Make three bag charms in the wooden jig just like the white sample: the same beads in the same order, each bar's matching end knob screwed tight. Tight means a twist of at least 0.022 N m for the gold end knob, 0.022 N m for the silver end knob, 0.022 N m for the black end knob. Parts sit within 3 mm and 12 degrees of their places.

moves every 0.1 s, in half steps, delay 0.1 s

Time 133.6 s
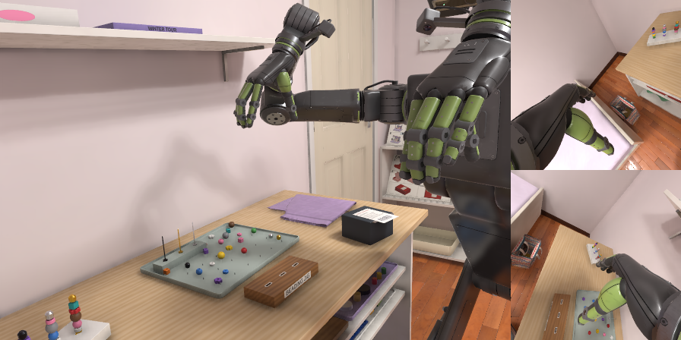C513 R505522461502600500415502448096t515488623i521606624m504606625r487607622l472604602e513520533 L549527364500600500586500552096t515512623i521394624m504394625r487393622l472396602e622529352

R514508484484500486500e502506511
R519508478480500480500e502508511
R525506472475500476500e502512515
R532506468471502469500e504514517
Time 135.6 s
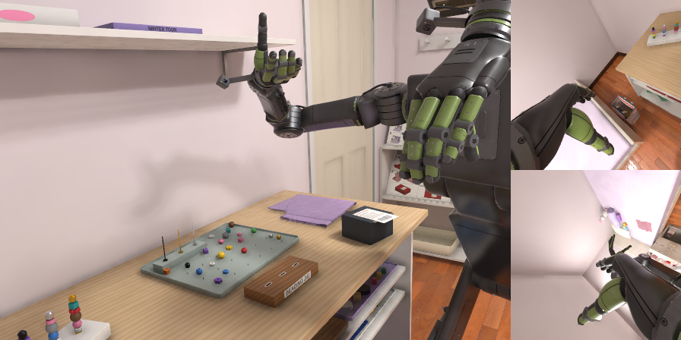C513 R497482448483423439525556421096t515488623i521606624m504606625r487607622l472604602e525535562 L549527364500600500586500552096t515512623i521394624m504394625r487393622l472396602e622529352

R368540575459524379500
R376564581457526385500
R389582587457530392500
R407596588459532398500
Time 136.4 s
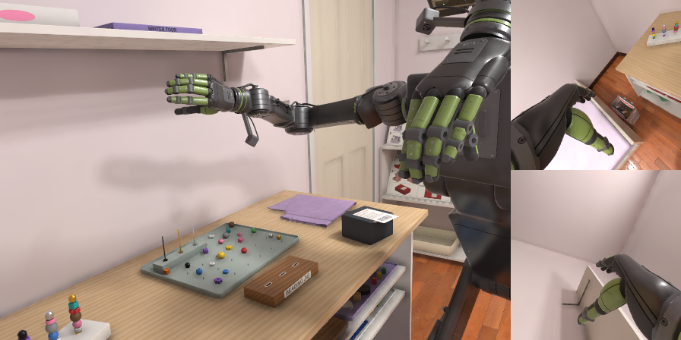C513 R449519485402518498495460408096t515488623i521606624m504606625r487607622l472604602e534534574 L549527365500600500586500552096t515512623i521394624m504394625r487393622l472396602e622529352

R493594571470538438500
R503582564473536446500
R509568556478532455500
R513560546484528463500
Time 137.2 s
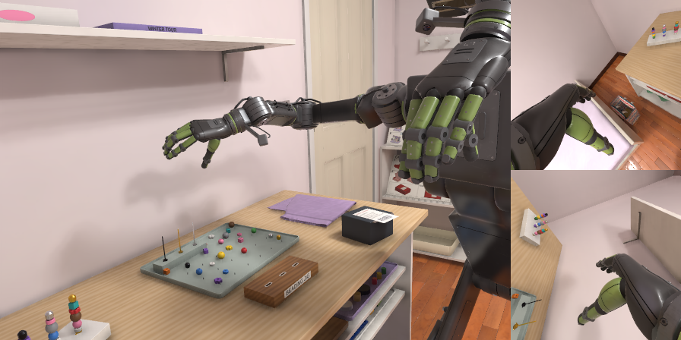C513 R451551508438576519432460438096t515488623i521606624m504606625r487607622l472604602e538532579 L549527365500600500586500552096t515512623i521394624m504394625r487393622l472396602e622529352

R505502504
hold
hold
hold
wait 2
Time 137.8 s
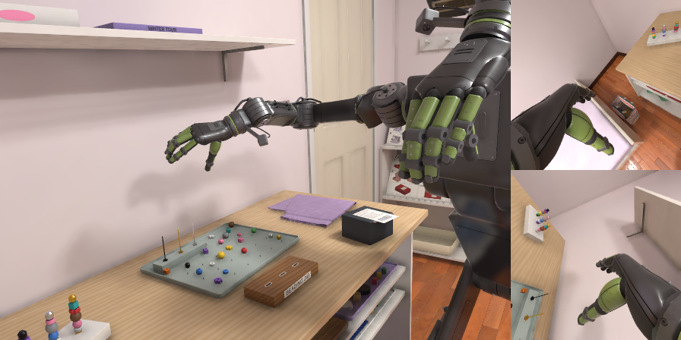C513 R451552509440578521430462440096t515488623i521606624m504606625r487607622l472604602e538532579 L549527365500600500586500552096t515512623i521394624m504394625r487393622l472396602e622529352

R506494498
R506492498
hold
hold
hold
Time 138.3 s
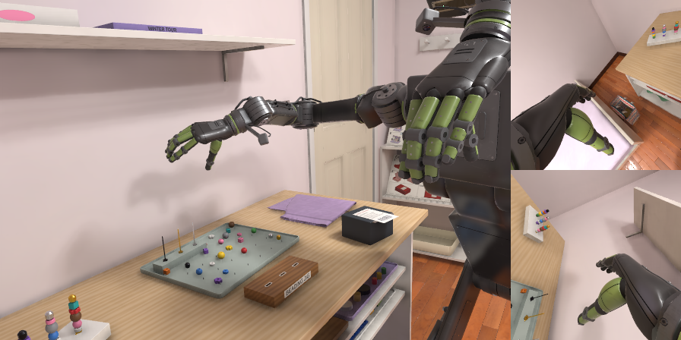C513 R452552509440577520430462440096t515488623i521606624m504606625r487607622l472604602e538532579 L549527365500600500586500552096t515512623i521394624m504394625r487393622l472396602e622529352

Rm500499500
Ri498500500m500485500r500492501l500498501
Ri496500500m500453485r500462496l502480507
Ri495500500m501445465r502437471l505449498
Rm502458453r502446450l507438471
Ri498500500m502482464r502473451l505458452
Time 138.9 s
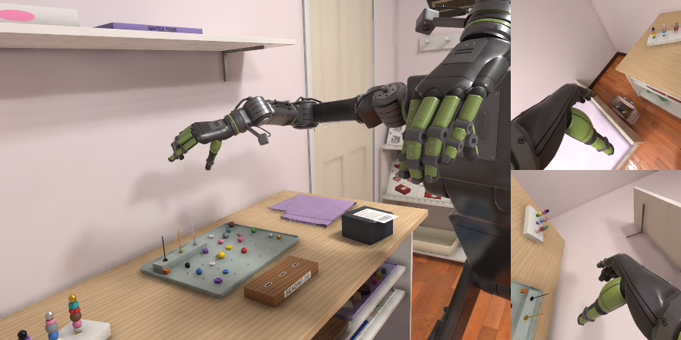C513 R452552509440577520430462440077t515488623i517605624m505553601r488553606l475566607e538532579 L549527365500600500586500552096t515512623i521394624m504394625r487393622l472396602e622529352

Rr501495473l502485463
hold
Rr500501497l501500498
R502498499499502498500t500511501i500489501l501501496
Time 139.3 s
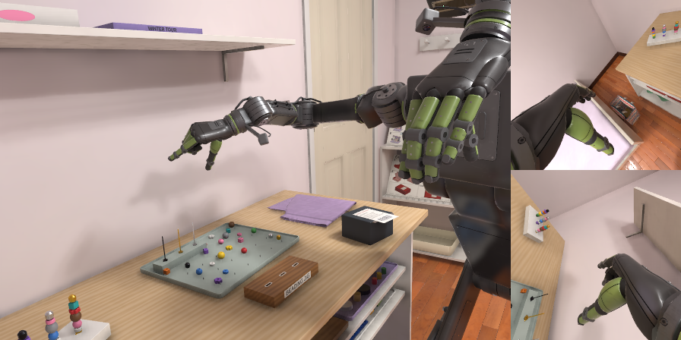C513 R452552509440577520430462440072t515488623i516605624m506543575r490540568l478538563e538532579 L549527365500600500586500552096t515512623i521394624m504394625r487393622l472396602e622529352

R500500500497506495500
R497504502495510489500t500514501i500487501
R493508504493516485500t500512500i500487500
R492514505492518484500t500513500i500487500
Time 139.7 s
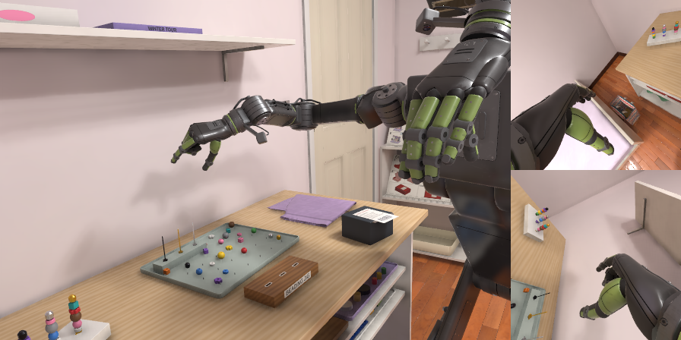C513 R451553510446581522424464445052t515501624i516592625m506543575r490541566l479539560e535534576 L549527365500600500586500552096t515512623i521394624m504394625r487393622l472396602e622529352

R488520510492518484500t500513500i500488500
R484526512490520485500t500512500i500488500
R481534515489520483500t500510500i500488500
R480538517488518484500t500509500i500488500
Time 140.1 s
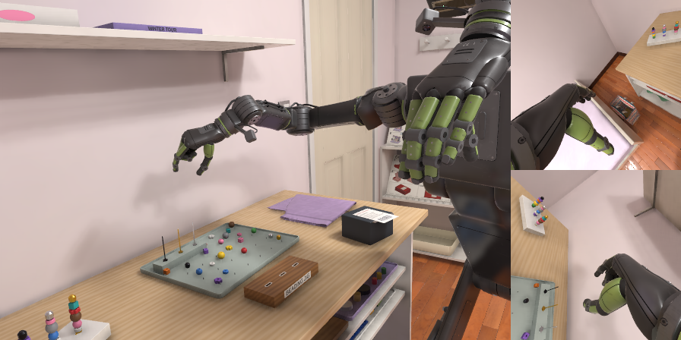C513 R448559512460589523413471459028t515517624i516575625m506543575r490541566l479539560e532537572 L549527365500600500586500552096t515512623i521394624m504394625r487393622l472396602e622529352

R479538518489518486500t500509500i500489500
R479538518489518486500t500510500i499495500
R479538518487520487500t500503500
R479538518487520487500t500504499i500494499m500500499r500500499l500500499
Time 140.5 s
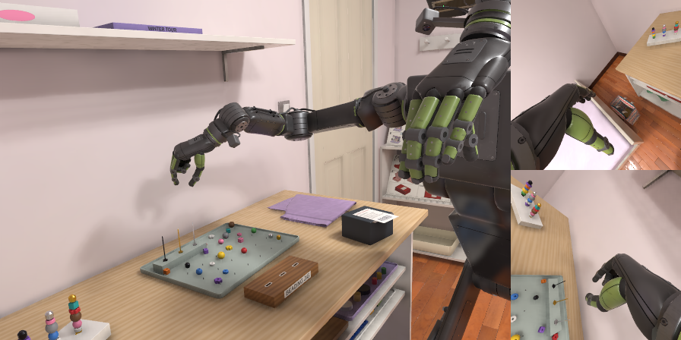C513 R443568516474595519406479474011t515527625i515564625m506543575r490541566l479539560e530540569 L549527365500600500586500552096t515512623i521394624m504394625r487393622l472396602e622529352

R479540518485518488500t500503500i500498500r500499500l500501500
R480540517485518488500t500505499i501495499
R481540519485520488500t500502500i500501500l500500501
R483540518484520489500t500504499i500496499r500500499l500499500
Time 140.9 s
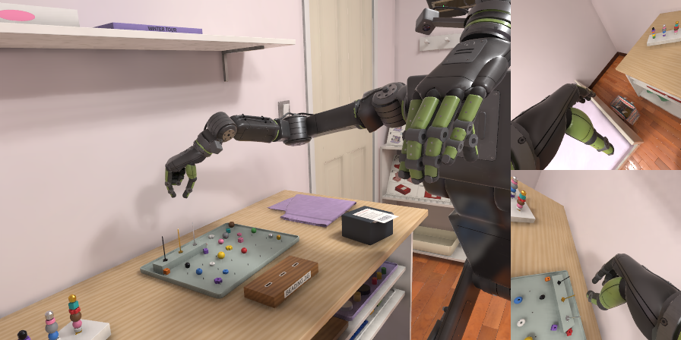C513 R439577519485598512401487490006t515531624i516560625m506543574r490540566l479540560e528544565 L549527365500600500586500552096t515512623i521394624m504394625r487393622l472396602e622529352

R483540518485518491500t500500501i500502501m500500501r500501500
R485538514485518491500i500502501
R487534513483518492500
R492528510484518494500t500499500
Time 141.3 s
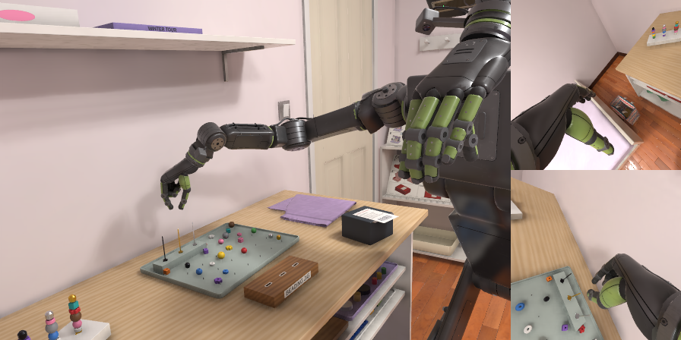C513 R435587523494600501400494505006t515532625i516562626m506543575r490540566l478539560e527547562 L549527365500600500586500552096t515512623i521394624m504394625r487393622l472396602e622529352

R495522508485516495500
R498514504488514496500
R501508502491510496500
R503502501494506499500
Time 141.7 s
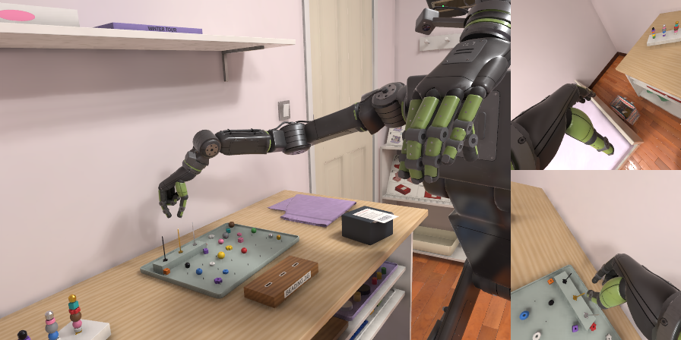C513 R434592524498600491401500516007t515531625i516562626m506543575r490541566l478539560e527548560 L549527365500600500586500552096t515512623i521394624m504394625r487393622l472396602e622529352

R503500501
hold
hold
R504514500
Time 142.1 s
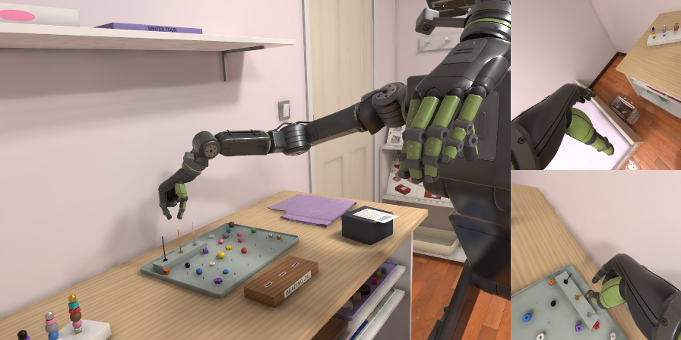C513 R434592524498599489402500518007t515531625i516562626m506543575r490541566l478539560e527549560 L549527365500600500586500552096t515512623i521394624m504394625r487393622l472396602e622529352

R506534501
R507548503
R507552503
R506550501502502499500
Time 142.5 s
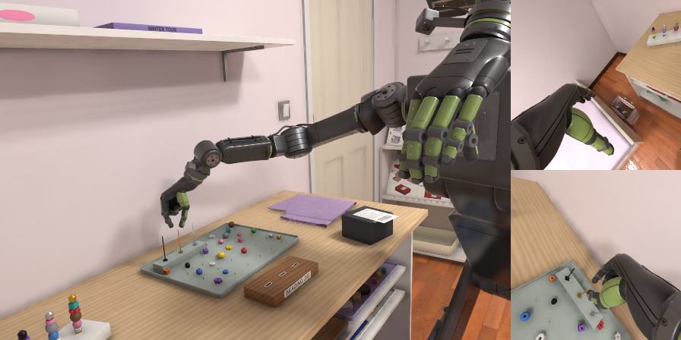C513 R434602524498599490402500518007t515531625i516562626m506543575r490541566l478539560e528552560 L549527365500600500586500552096t515512623i521394624m504394625r487393622l472396602e622529352

R506544501
R504530500501500502500
R504520500
hold
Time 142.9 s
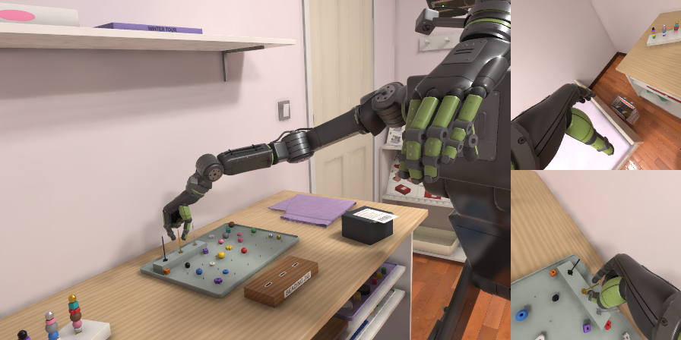C513 R435610525498600490402500519007t515531625i516562626m506543575r490541566l478539560e529555559 L549527365500600500586500552096t515512623i521394624m504394625r487393622l472396602e622529352

R502500499
hold
hold
R503494498
hold
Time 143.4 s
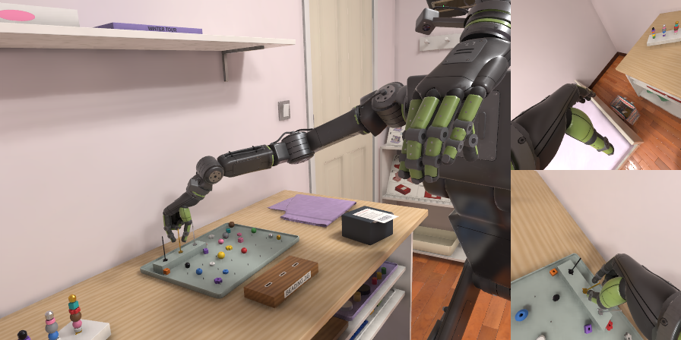C513 R435610524498600490402500519007t515531625i516562626m506543575r490541566l478539560e529555559 L549527365500600500586500552096t515512623i521394624m504394625r487393622l472396602e622529352

hold
hold
Rt500506500i500494500
hold
Ri501493500
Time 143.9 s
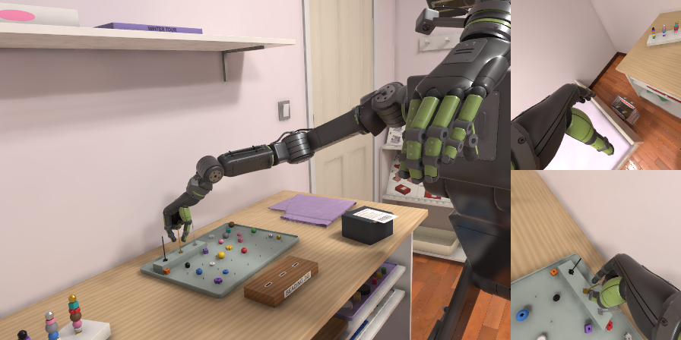C513 R435610524498600490402500519001t515535625i516558626m506543575r490541566l478539560e529555559 L549527365500600500586500552096t515512623i521394624m504394625r487393622l472396602e622529352

Rt500505500i501493500
Rt500505500i501494500
Rt500505500
Rt500503498i500495498m500500499
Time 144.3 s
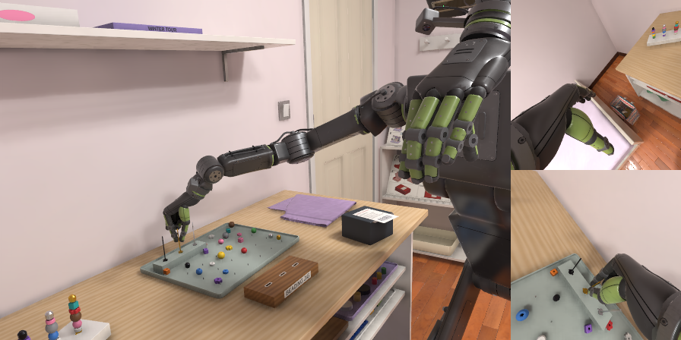C513 R435610524498600490402500519000t515538625i517553626m506543575r490541566l478539560e529555559 L549527365500600500586500552096t515512623i521394624m504394625r487393622l472396602e622529352

Rt500503498m500500498r500500498l501501498
Ri500498499m500500497r500500497
Rm500500497
hold
R503492498
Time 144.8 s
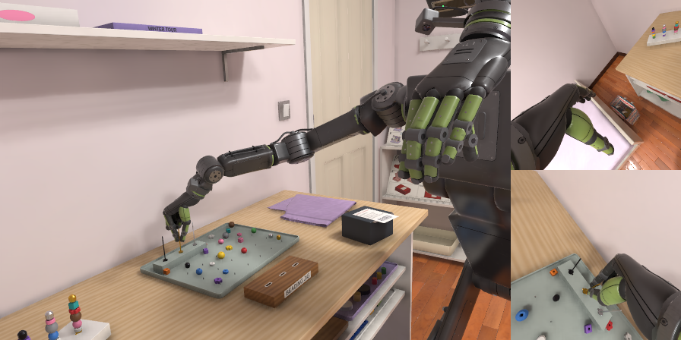C513 R435610524498600490402500519000t515536625i517550625m506543571r490541564l479540558e529555559 L549527365500600500586500552096t515512623i521394624m504394625r487393622l472396602e622529352

R503488498
R502480499
R503474501
R503468501
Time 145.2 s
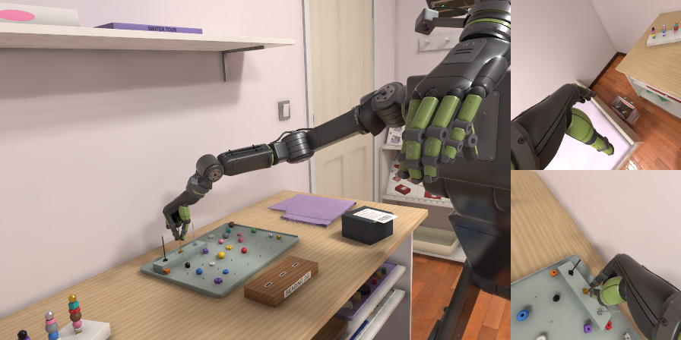C513 R435608524498600490402500519000t515536625i517550625m506543571r490541563l479540557e529554559 L549527365500600500586500552096t515512623i521394624m504394625r487393622l472396602e622529352

R503466501e495482503
R502468499
R503472501
R507474496500494500500
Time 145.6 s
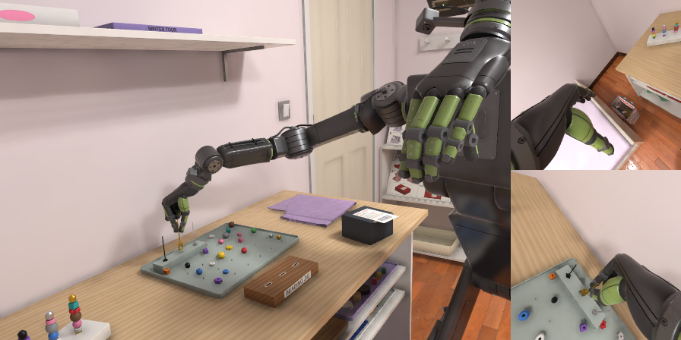C513 R435601524498600490402500519000t515536625i517550625m506543571r490541563l479540557e528551560 L549527365500600500586500552096t515512623i521394624m504394625r487393622l472396602e622529352

R513470491502482499500
R523472483503468498500
R532478475505454497500
R541486467505446497500
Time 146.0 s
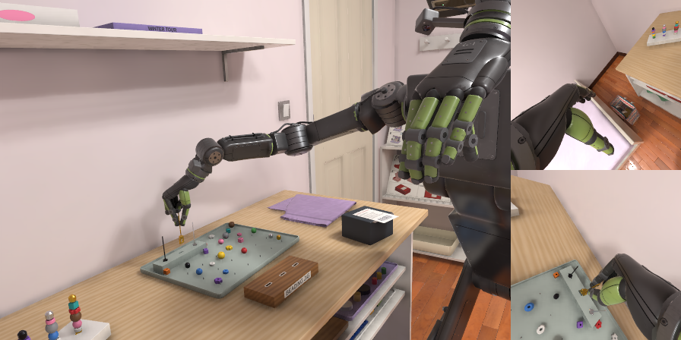C513 R438596522501600492400501502000t515536625i517550625m506543571r490541563l479540557e529548564 L549527365500600500586500552096t515512623i521394624m504394625r487393622l472396602e622529352

R545488462506444498500
R546490461506444498500
R547492463504444500500
R549492462504444500500
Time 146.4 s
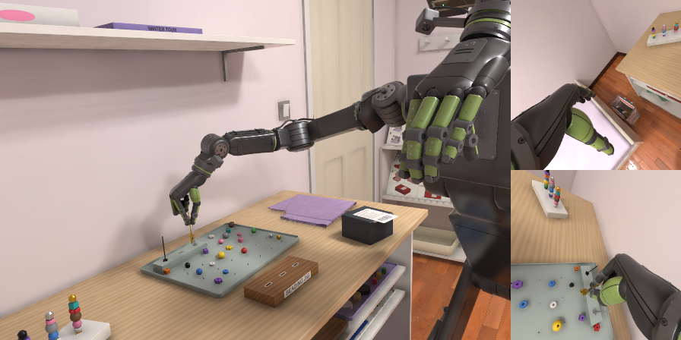C513 R447595514504600498408503461000t515536625i517550625m506543571r490541563l479540557e531547567 L549527365500600500586500552096t515512623i521394624m504394625r487393622l472396602e622529352

R549492462506444501500
R548494460506442501500
R549496462506442501500
R548496460507444503500
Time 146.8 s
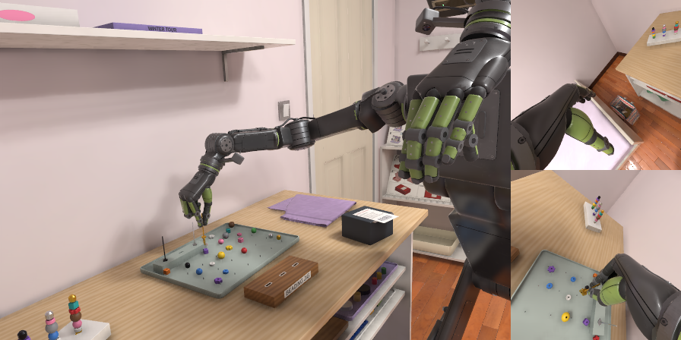C513 R457594506503600504432505427000t515536625i517550625m506543571r490541563l479540557e532547568 L549527365500600500586500552096t515512623i521394624m504394625r487393622l472396602e622529352

R549496462507444503500
R549496462505444504500
R550496463505444504500
R550498463505444504500
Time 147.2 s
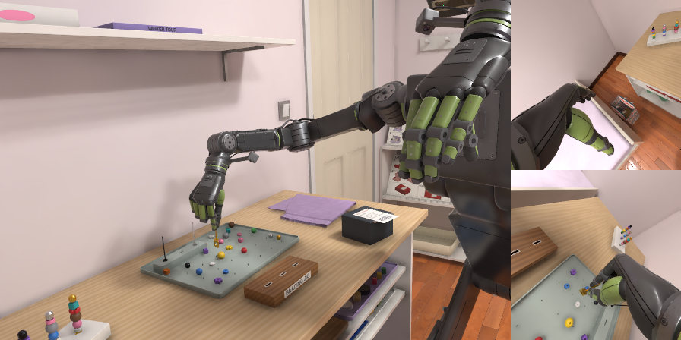C513 R467594498498600508467507406000t515536625i517550625m506543571r490541563l479540557e531548566 L549527365500600500586500552096t515512623i521394624m504394625r487393622l472396602e622529352

R550498463503444505500
R550498463503442505500
R550498463502442503500
R550498463500444504500e486502478
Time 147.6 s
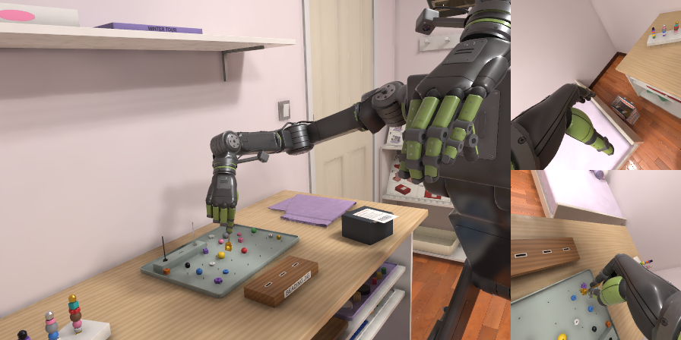C513 R477594491490599508509509401000t515536625i517550625m506543571r490541563l479540557e529550562 L549527365500600500586500552096t515512623i521394624m504394625r487393622l472396602e622529352

R549498462502444506500e488504477
R548500464502444506500
R548502464499444506500t502505499m500500499r500500499l500500499
R550502466499444506500
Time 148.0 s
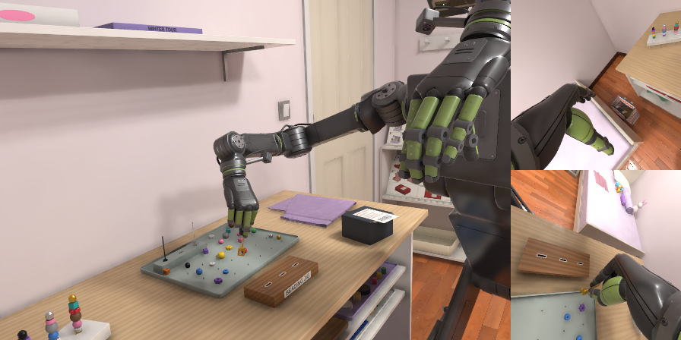C513 R487594483483599503549511413000t515536625i517550625m506543571r490541563l479540557e527552557 L549527364500600500586500552096t515512623i521394624m504394625r487393622l472396602e622529352

R550504466499444506500
R546506468499444506500
R539506473497446507500
R531508478496448505500
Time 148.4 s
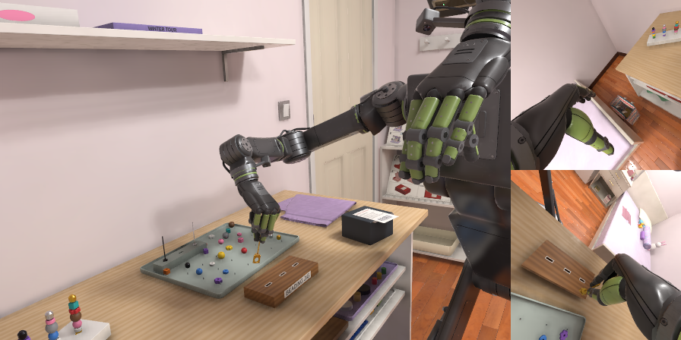C513 R497595475480598493579513441000t516536625i517550625m506543570r490540563l479540557e525554551 L549527364500600500586500552096t515512623i521394624m504394625r487393622l472396602e622529352

R524510485497452502500
R515510490497462502500
R510506496498472501500
R506504501501484502500
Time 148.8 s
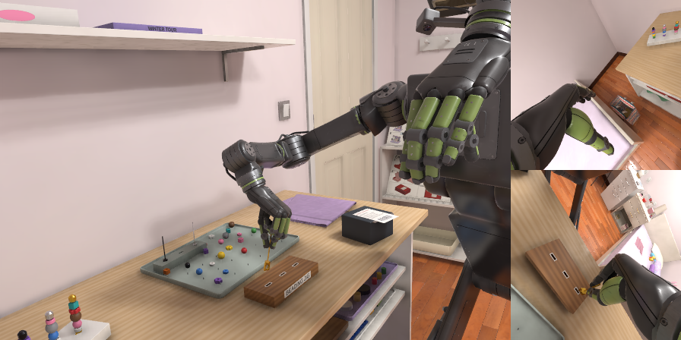C513 R501598472481597484594513468000t516536625i517550625m506543570r490540563l479540557e523556546 L549527364500600500586500552096t515512623i521394624m504394625r487393622l472396602e622529352

R503502501500492500500
hold
hold
hold
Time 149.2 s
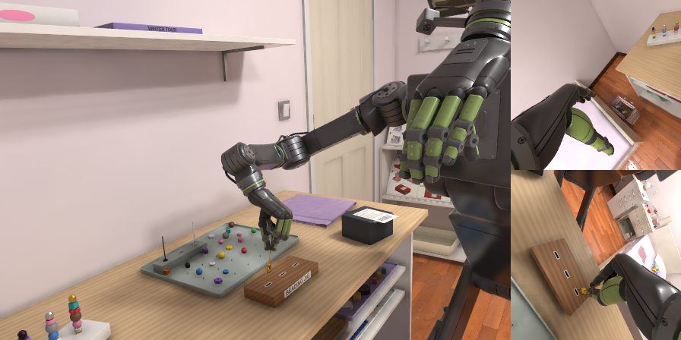C513 R501598472482597483596513474000t516536625i517550625m506543570r490540563l479540557e523556545 L549527364500600500586500552096t515512623i521394624m504394625r487393622l472396602e622529352

hold
R501498502499500503500
hold
hold
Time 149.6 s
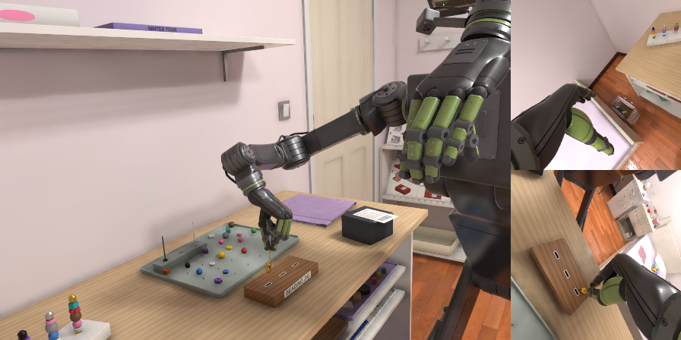C513 R501598472481597483596514474000t516536625i517550625m506543570r490540563l479540557e523556545 L549527364500600500586500552096t515512623i521394624m504394625r487393622l472396602e622529352

R501498502
hold
hold
R503506501497502499500
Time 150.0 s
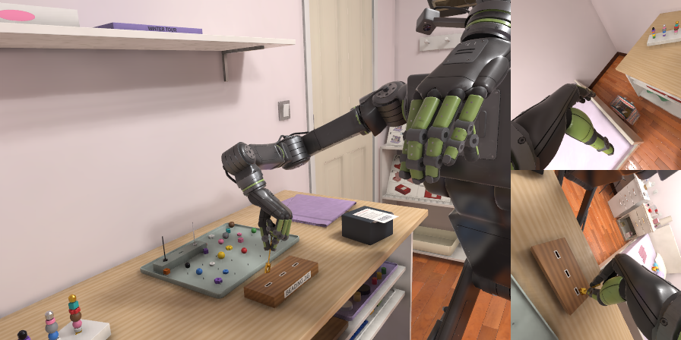C513 R501598472481597483595514474000t516536625i517550625m506543570r490540563l479540557e523556546 L549527364500600500586500552096t515512623i521394624m504394625r487393622l472396602e622529352

R504514502494502502500t500506499
R504520502492502503500
R504520502492500503500
R503516501
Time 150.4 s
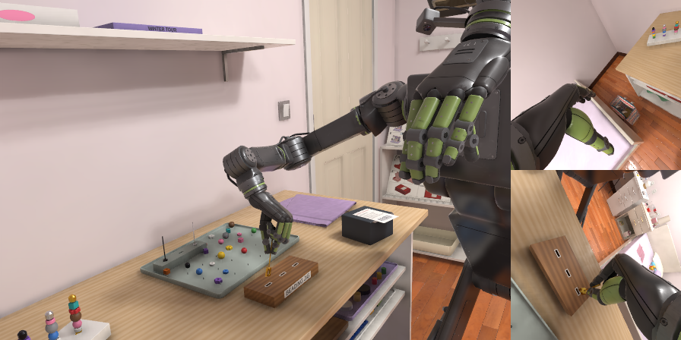C513 R501602472480596479595514472000t515536625i517550625m506543570r490540563l479540557e525558548 L549527364500600500586500552096t515512623i521394624m504394625r487393622l472396602e622529352

R503510501
R503504501
R501500502
hold
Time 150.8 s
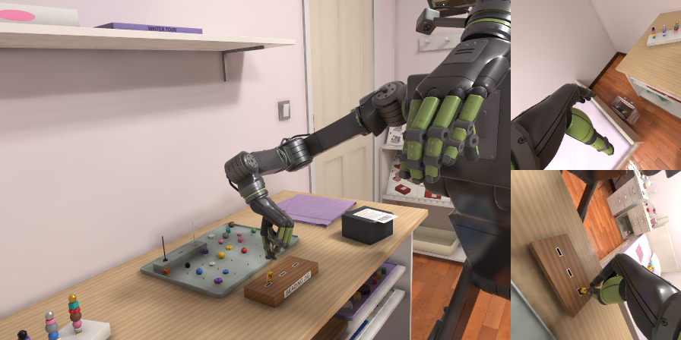C513 R502604472480595478595514472000t515536625i517550625m506543570r490540563l479540557e526558548 L549527364500600500586500552096t515512623i521394624m504394625r487393622l472396602e622529352

hold
R503500501496510500500
R503502501493518500500
R504504502494514502500
